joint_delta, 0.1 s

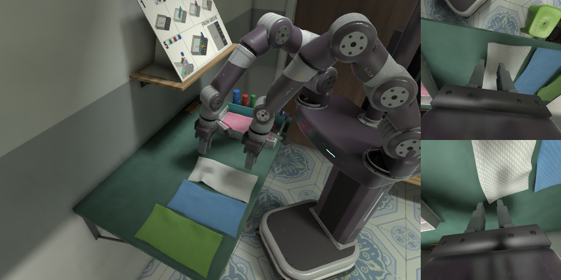R joints -7 36 15 87 -9 35 59, 532 -148 80, 12 -7 -99, 70 72 3, 29. L joints -32 34 2 114 -3 25 -10, 397 -18 82, 9 -3 -100, 70 71 4, 30. Torso joints 658. Base. Camera 706 542 704, -21 -74 -64, -96 29 -1

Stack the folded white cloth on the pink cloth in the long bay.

R500502501500500498500500 L500502501500500497500500
